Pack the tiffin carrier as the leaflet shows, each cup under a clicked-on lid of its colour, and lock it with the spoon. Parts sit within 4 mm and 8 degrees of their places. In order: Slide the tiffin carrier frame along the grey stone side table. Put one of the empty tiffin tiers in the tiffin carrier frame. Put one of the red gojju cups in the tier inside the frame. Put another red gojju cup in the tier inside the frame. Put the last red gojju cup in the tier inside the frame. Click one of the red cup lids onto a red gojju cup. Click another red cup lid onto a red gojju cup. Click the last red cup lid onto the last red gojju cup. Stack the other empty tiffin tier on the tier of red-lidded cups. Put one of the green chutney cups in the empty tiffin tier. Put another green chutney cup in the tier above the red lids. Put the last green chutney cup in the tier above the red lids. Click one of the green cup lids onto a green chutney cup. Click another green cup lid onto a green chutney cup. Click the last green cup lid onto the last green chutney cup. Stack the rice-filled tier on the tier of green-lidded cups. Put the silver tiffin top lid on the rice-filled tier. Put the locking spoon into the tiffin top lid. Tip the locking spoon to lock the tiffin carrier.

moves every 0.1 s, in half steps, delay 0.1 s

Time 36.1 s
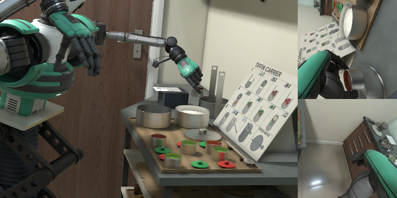C513 R458556557500600500589500454096t515488623i521606624m504606625r487607622l472604602e376558536 L559608760562578510488496599031t515486624i516425626m506455563r490457556l478458550e446560782

L503500501
L524498502499500498500
L548498503498500497500
L557498503t502485498
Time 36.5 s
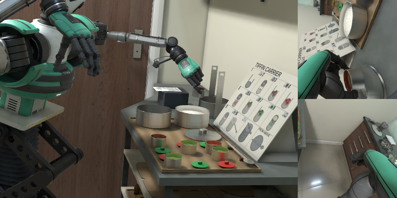C513 R458556557500600500589500455096t515488623i521606624m504606625r487607622l472604602e376558536 L561608760562578510488496599031t515486624i516425626m506455563r490457556l478458550e448560782

L558500505
L556498506
L555498504
L555498504
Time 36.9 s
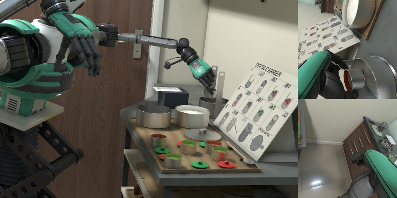C513 R458556557500600500589500455096t515488623i521606624m504606625r487607622l472604602e376558536 L573609761562578510488497599031t516486624i516425626m506455563r490457556l478458550e460561778

L553502505
L541514504501500497500
L526526501
L513534502
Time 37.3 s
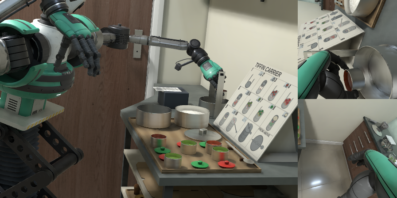C513 R458557557500600500589500455096t515488623i521606624m504606625r487607622l472604602e376558536 L584610762563577510488497599031t516486624i516425626m506455563r490457556l478458550e471562773

L505532502
L501520502
hold
hold
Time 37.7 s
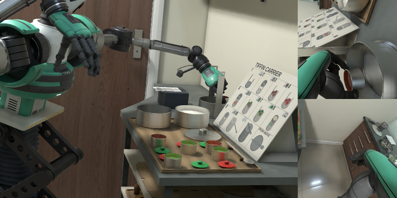C513 R458556557500600500589500454096t515488623i521606624m504606625r487607622l472604602e376558536 L586616762563577510488497599031t516486624i516425626m506455563r490457556l478458550e474563772

hold
hold
L497508499
L497518499502500499500
L498522501
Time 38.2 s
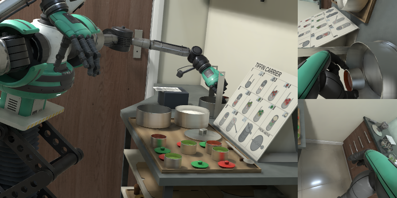C513 R458556557500600500589500455096t515488623i521606624m504606625r487607622l472604602e376558536 L586617762563577510488497599031t516486624i516425626m506455563r490457556l478458550e474563772

L498522501
L500522500t500486498i501516497
L500522500
L499522498
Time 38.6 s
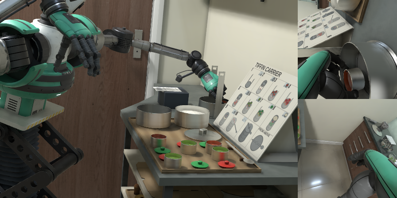C513 R458556557500600500589500455096t515488623i521606624m504606625r487607622l472604602e376558536 L586622762564576511488496599031t516486624i516425626m506455563r490457556l478458550e474564772

L500520500t500489499i501512498
L498514501t500496500i501504500
Lt500501500i500499500
Li500499500
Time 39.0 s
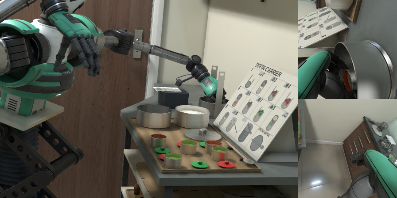C513 R458556557500600500589500455096t515488623i521606624m504606625r487607622l472604602e376558536 L586626762564576510488496599032t515487624i515425626m506455563r490457556l478458550e475565771

L500500500t501502500i500498500
Lt500502500i500498500
Lt500503500i500498500
Lt500501500i500496500m500501502r500501502l500501501
Lt500498500i500497500m500501506r500502504l500501503
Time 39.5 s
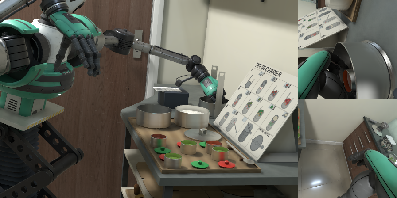C513 R458556557500600500589500454096t515488623i521606624m504606625r487607622l472604602e376558536 L586627762564577511488496599037t516490624i515421626m506455563r490457556l478458550e475565771

Lr501503505l501502506
Lt499498500m500500506r500501506l501501504
Lm500500505
Lm500500504r500499503l500500502
